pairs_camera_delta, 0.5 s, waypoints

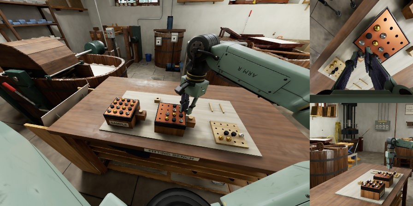R 142 27 459, 1 77 64, -57 -52 63, 18. Base. Camera 486, 0 -77 -64

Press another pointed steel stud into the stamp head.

position x=-110 y=-1 z=+7 rotation rx=+0.1 ry=-0.4 rz=+0.4 grip=-18 | base forward=+0 left=+0 turn_left=+0.0
